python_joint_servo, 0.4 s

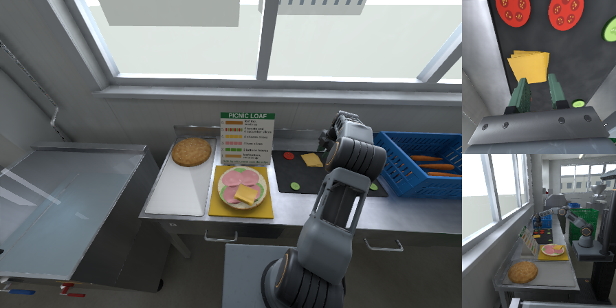R joints 28 49 60 1 70 48, 587 -272 96, 3 1 -100, -97 -23 -3, 34. Torso joints 519. Base. Camera 21 170 648, 70 3 -72, 4 -100 0
arm.servo_j([0.483, 0.857, 1.049, 0.022, 1.215, 0.845])
arm.gripper.move(0.034)
torso.move(0.519)
base.move(0.000, 0.000, 0.000)

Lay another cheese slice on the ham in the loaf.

arm.servo_j([0.473, 0.864, 1.094, 0.021, 1.161, 0.854])
